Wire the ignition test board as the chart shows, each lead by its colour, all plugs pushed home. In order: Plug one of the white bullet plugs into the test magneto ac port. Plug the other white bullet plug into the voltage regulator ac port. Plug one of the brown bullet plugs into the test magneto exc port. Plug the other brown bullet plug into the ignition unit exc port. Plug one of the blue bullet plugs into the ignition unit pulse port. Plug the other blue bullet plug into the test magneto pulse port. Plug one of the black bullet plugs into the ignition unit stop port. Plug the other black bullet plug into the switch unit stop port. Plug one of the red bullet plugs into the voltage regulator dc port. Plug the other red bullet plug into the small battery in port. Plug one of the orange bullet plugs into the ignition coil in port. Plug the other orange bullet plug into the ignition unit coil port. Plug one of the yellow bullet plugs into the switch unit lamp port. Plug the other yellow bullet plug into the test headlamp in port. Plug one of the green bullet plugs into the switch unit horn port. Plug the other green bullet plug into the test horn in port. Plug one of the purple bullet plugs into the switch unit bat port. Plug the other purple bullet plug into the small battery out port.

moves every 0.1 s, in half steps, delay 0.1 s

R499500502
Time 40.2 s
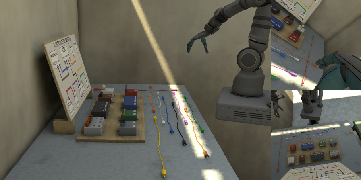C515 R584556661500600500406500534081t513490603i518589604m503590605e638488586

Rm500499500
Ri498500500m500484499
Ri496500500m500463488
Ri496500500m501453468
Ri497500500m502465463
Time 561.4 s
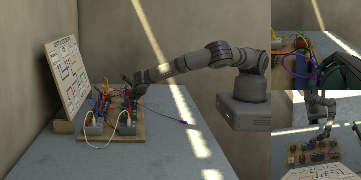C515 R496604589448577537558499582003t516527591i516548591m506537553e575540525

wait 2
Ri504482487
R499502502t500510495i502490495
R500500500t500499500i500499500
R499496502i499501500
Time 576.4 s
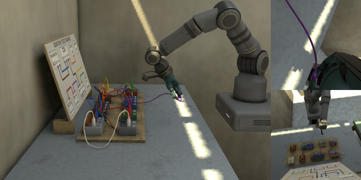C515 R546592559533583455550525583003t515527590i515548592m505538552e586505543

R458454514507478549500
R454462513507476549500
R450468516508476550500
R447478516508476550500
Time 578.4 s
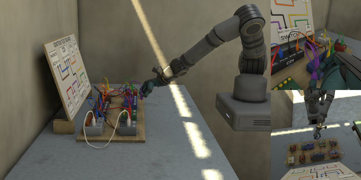C515 R506594569441578480468500595003t515527590i515548592m505538552e598512522

hold
hold
hold
R499500502
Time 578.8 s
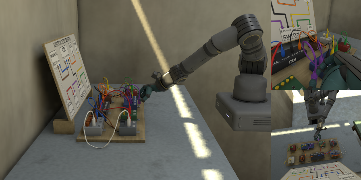C515 R505598569439577480467499594003t515527590i515548592m505538552e596518519

hold
R496500500
R480502490
R462504481
R448508474
R444512472
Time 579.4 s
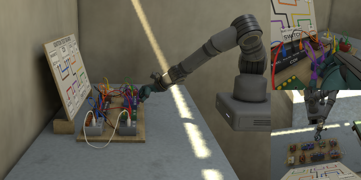C515 R503598567439577480467499594003t515527590i515548592m505538552e595518519

R457516478
R474518486
R487518494
R494514498
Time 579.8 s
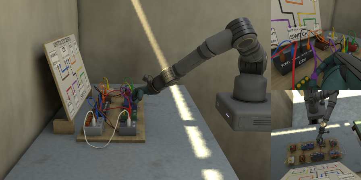C515 R496600564439577480467499594003t515527590i515548592m505538552e591521519

R497510501
R499508502
hold
hold
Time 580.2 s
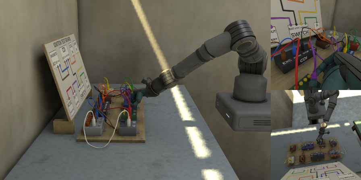C515 R495602563439577479467499594003t515527590i515548592m505538552e590523519

hold
hold
hold
Rt502519488i504482487
R499502502i504481486
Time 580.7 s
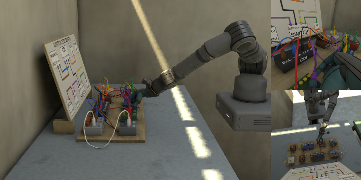C515 R495603563439577480467499594003t515527590i515548592m505538552e590523519

R499504502t503521487i505480486
R499506502
R499508502
R500510500
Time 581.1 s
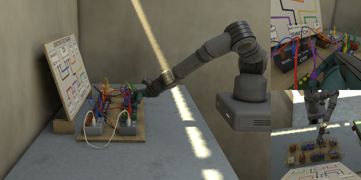C515 R495603563439577480467499594003t516527591i515548592m505538552e590523519

R498512499
R498512499
hold
hold
